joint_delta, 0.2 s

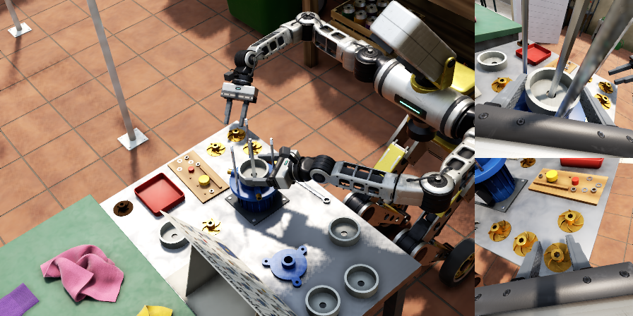R joints 93 96 -88 103 -64 50 -34, 461 -418 63, 65 41 -64, 54 -84 0, 40. L joints 96 14 -91 76 -84 20 -1, 586 -144 142, 44 -84 -32, -89 -46 0, 85. Torso joints 160. Base. Camera 1283 850 1438, -38 -59 -71, -78 62 -10

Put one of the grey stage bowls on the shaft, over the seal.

R497500497500504496493500 L500499500499500502500494 B500500500
